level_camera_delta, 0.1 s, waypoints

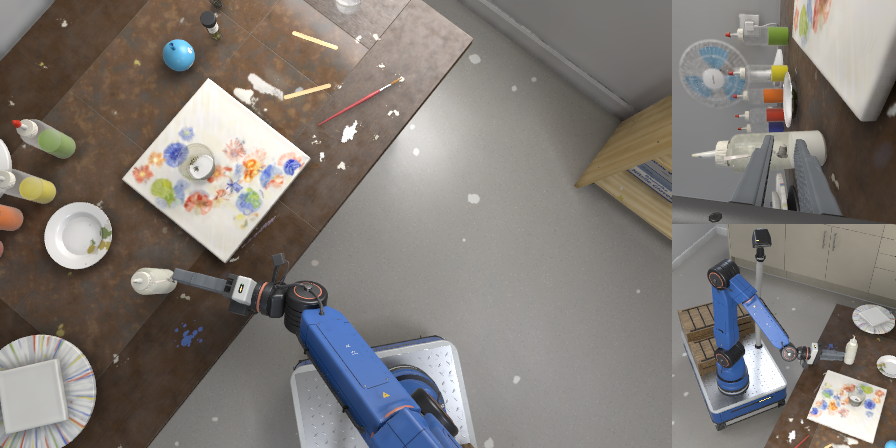R -325 1084 12, -96 13 23, 9 98 -18, 26. Camera 1148, 0 99 11, 100 0 0

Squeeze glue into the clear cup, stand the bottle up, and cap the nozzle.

R492500502501500499500
